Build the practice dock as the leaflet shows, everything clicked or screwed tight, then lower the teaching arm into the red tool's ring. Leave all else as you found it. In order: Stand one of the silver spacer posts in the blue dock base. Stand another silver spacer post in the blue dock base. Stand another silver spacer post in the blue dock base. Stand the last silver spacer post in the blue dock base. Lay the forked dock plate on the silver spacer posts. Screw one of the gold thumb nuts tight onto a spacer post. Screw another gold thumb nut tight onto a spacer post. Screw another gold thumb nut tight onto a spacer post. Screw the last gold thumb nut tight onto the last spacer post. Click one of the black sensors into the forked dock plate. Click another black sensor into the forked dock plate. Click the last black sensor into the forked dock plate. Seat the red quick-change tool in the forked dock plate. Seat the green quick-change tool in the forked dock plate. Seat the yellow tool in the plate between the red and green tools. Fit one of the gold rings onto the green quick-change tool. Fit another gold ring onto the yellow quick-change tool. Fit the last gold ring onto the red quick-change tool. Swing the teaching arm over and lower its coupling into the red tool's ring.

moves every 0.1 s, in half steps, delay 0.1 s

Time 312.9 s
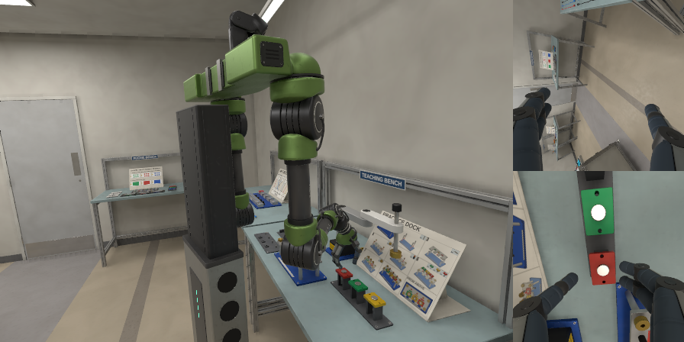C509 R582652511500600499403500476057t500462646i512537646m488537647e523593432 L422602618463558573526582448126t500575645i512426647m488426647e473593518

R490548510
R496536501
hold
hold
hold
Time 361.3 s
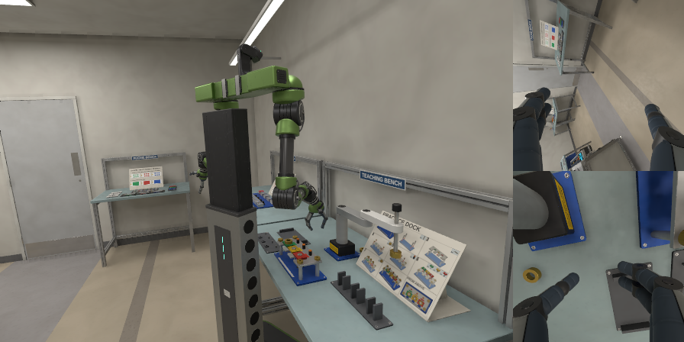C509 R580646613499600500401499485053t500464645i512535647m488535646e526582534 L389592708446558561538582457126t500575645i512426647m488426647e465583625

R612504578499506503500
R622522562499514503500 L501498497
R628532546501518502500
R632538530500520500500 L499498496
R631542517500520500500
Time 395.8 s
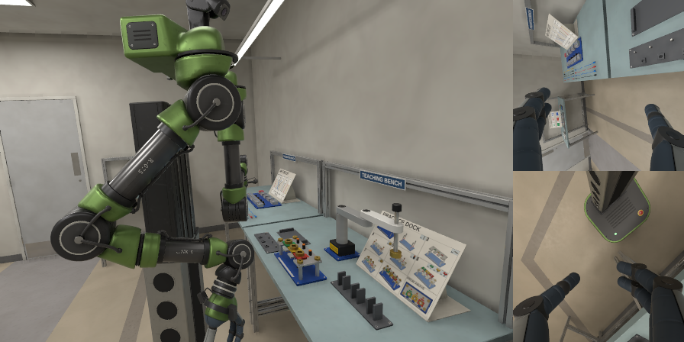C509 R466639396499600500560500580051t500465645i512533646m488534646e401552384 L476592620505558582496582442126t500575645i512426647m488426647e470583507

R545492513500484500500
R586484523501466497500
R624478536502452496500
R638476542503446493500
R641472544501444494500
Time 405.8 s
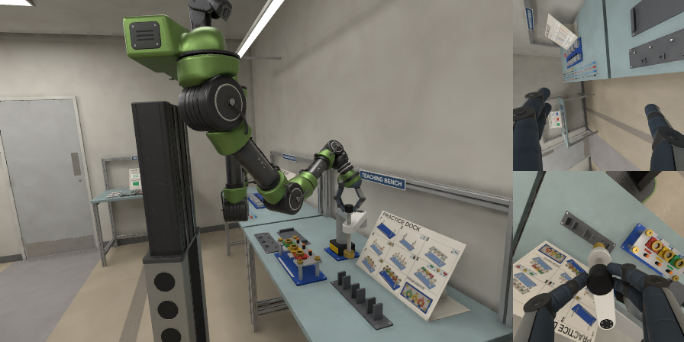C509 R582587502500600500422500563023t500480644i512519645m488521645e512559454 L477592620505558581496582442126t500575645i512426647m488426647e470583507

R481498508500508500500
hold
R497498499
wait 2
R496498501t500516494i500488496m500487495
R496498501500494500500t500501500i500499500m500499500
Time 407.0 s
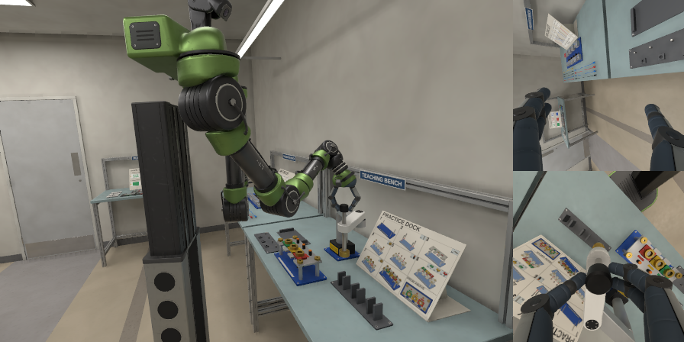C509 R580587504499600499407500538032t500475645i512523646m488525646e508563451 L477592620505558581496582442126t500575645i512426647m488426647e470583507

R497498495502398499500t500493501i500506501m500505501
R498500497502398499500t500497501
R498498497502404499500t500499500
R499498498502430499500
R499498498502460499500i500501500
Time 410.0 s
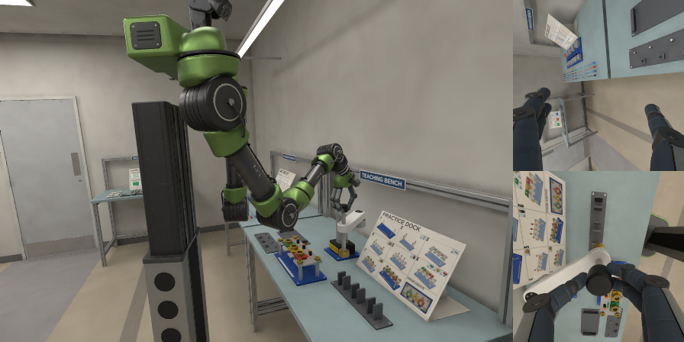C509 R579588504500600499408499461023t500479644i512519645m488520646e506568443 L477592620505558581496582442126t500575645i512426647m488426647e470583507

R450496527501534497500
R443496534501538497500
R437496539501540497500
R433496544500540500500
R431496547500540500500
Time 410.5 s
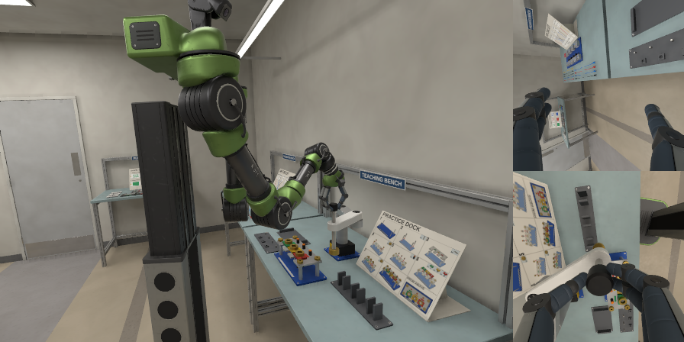C509 R568588511500600500401500485023t500479644i512519645m488520646e501568448 L477592620505558581496582442126t500575645i512426647m488426647e470583507

R430496553500542500500
R429496559500544500500
R428496561499544498500
R430496565499544498500
R434496567499540498500
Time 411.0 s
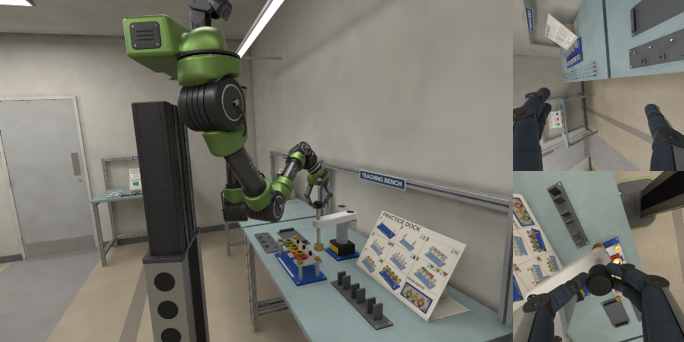C509 R555588523500600500401500513023t500479644i512519645m488520646e497564457 L477592620505558581496582442126t500575645i512426647m488426647e470583507

R439496566500538500500
R445496565502534499500
R450496561502530499500
R455496558502526499500
R459496553500522500500
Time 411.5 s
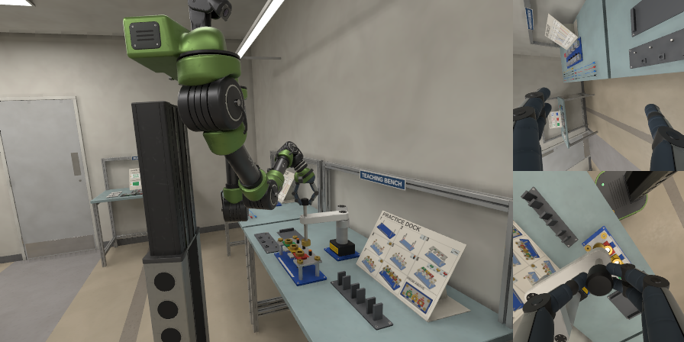C509 R545588537500600500407500536023t500479644i512519645m488520646e495557467 L477592620505558581496582442126t500575645i512426647m488426647e470583507

R468496541500518500500
hold
R490496510
hold
hold
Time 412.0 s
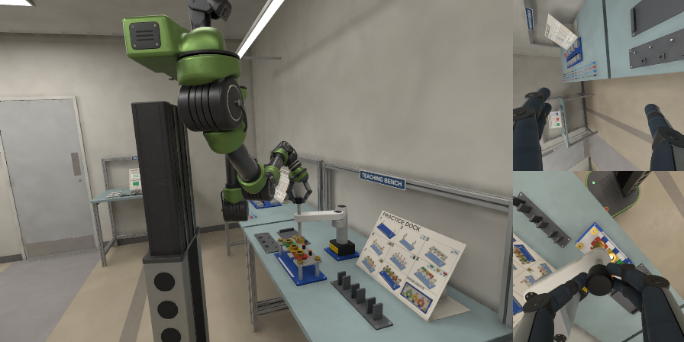C509 R541588542500600500410500543023t500479644i512519645m488520646e494553472 L477592620505558581496582442126t500575645i512426647m488426647e470583507

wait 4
R497494499
hold
Rt500529486i500477490
hold
hold
R497516499
R496538501
R496558501
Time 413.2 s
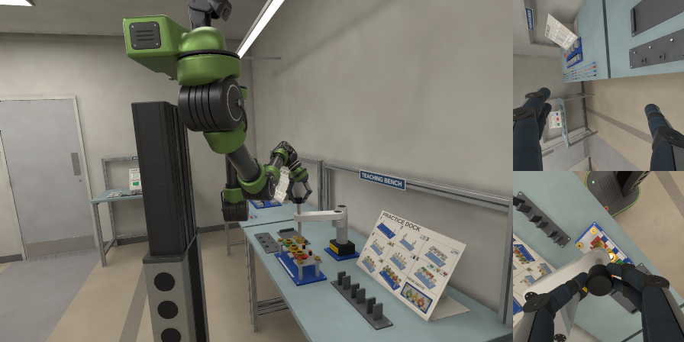C509 R541589543500600500410500543023t500479644i512519645m488520646e494553472 L477592620505558581496582442126t500575645i512426647m488426647e470583507

R496568498
R496554498
hold
hold
hold
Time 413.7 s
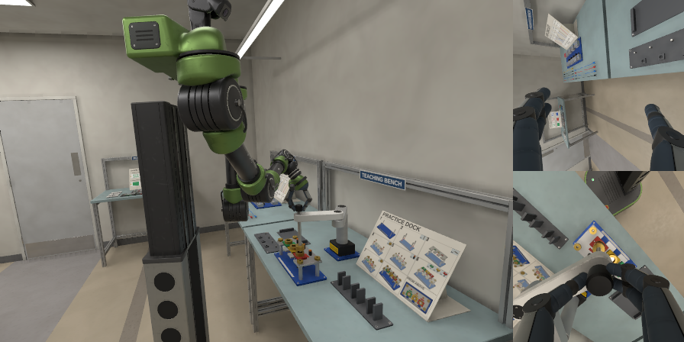C509 R541597543500600500410500543023t500479644i512519645m488520646e493555471 L477592620505558581496582442126t500575645i512426647m488426647e470583507

hold
R496510498
R495514496
R495518496
R495520496
R495522496
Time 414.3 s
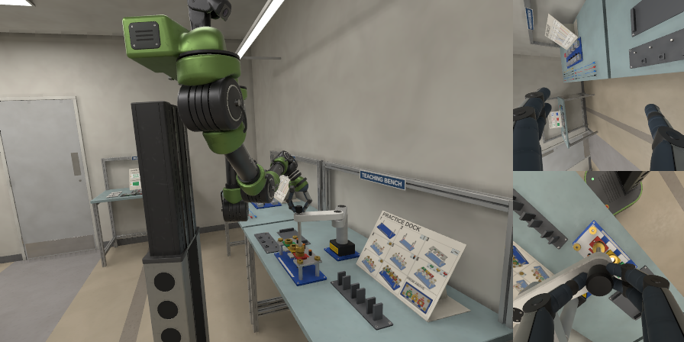C509 R541599543500600500410500543023t500479644i512519645m488520646e493555470 L477592620505558581496582442126t500575645i512426647m488426647e470583507

R495522496
hold
hold
hold
hold
R497506495t500515495i500488496m500486496
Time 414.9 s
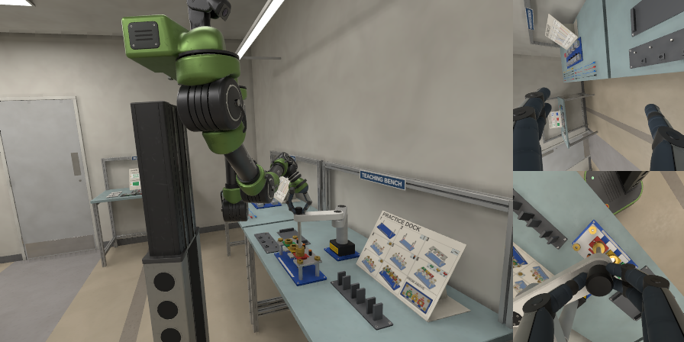C509 R541600543500600501410500543023t500479644i512519645m488520645e493555470 L477592620505558581496582442126t500575645i512426647m488426647e470583507

R497500495t500499500i500499500m500499500
R497498495t500499500i500501500m500501500
R498492497t500498500i500502500m500503500
R498468497t500498500i500503500m500504500
R497438495t500492500i500510500m500509500
R490410492502498496500t500482501i500520501m500518500
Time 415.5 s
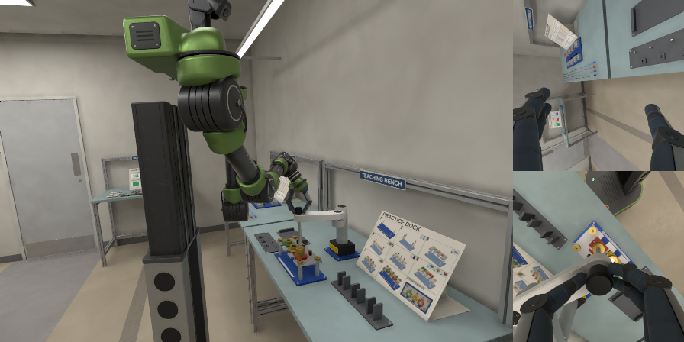C509 R541598543500600500410500543031t500475644i512522645m488524646e493555471 L477592620505558581496582442126t500575645i512426647m488426647e470583507

R484398487504496495500t500476501i500525501m500524500
R476392483506492491500t500472501i500528501m500527501
R471394479509490489500t500481500i500520500
R476422483m500511500
R484456487
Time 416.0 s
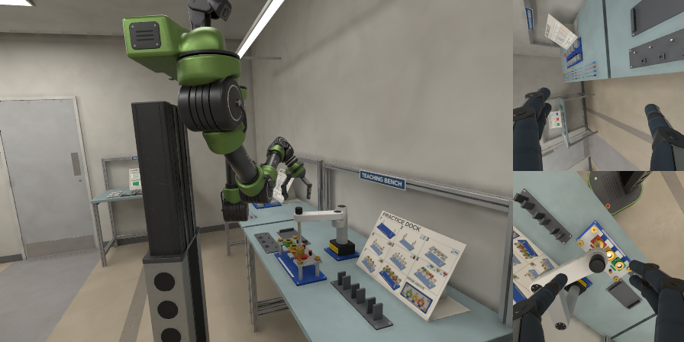C509 R538578541505600504408503539095t500443646i512555647m488555647e491556470 L477592620505558581496582442126t500575645i512426647m488426647e470583507

hold
hold
R499498498
hold
hold
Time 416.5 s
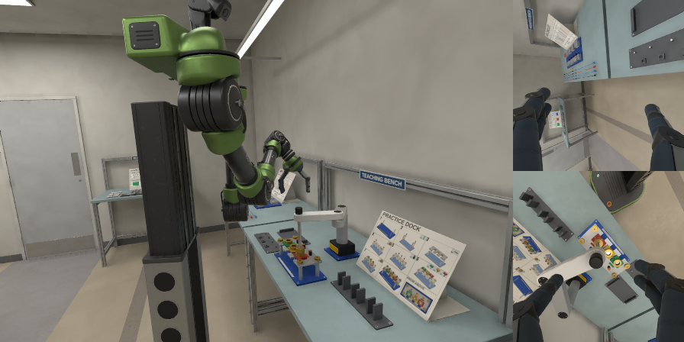C509 R536574540506600505408504538099t500441645i512557646m488558647e491556470 L477592620505558581496582442126t500575645i512426647m488426647e470583507

hold
R498500497
hold
hold
hold
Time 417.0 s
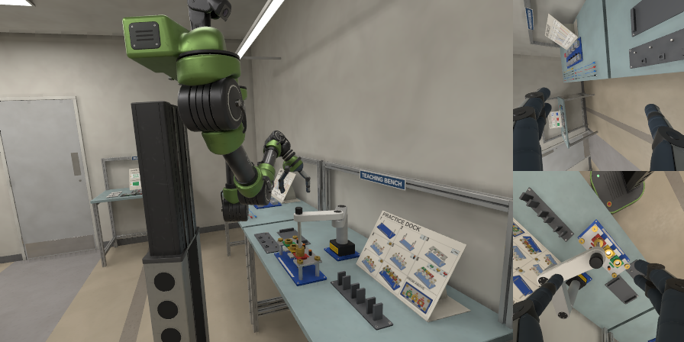C509 R536575540506600505408504538099t500441645i512557646m488558647e491556470 L477592620505558581496582442126t500575645i512426647m488426647e470583507

hold
hold
hold
hold
hold
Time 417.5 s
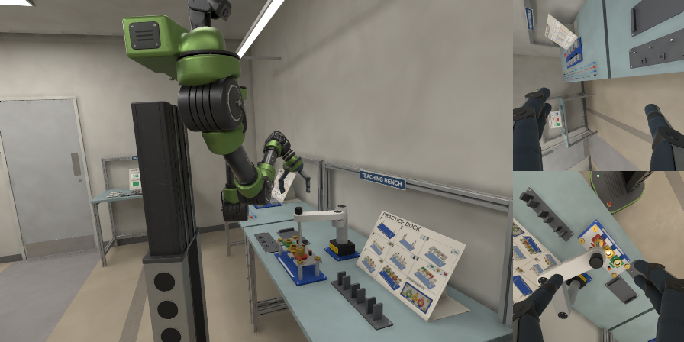C509 R537575540506600505408504538099t500441645i512557646m488558647e491556470 L477592620505558581496582442126t500575645i512426647m488426647e470583507

done
